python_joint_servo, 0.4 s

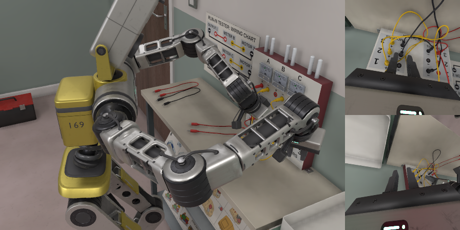R joints 107 62 -90 86 110 -80 -27, 523 -300 234, 29 37 -88, -79 61 0, 23. L joints 107 -2 -108 78 69 -80 101, 558 -35 155, 63 19 -76, -29 96 0, 23. Torso joints 344. Base. Camera 111 -972 798, 10 85 -52, 99 -13 -1
right.servo_j([1.861, 1.079, -1.579, 1.497, 1.911, -1.389, -0.473])
right.gripper.move(0.023)
left.servo_j([1.863, -0.037, -1.893, 1.362, 1.211, -1.398, 1.756])
left.gripper.move(0.023)
torso.move(0.344)
base.move(0.000, 0.000, 0.000)

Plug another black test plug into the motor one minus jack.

right.servo_j([1.861, 1.079, -1.579, 1.498, 1.911, -1.389, -0.471])
left.servo_j([2.022, 0.084, -1.763, 1.629, 1.318, -1.491, 1.734])
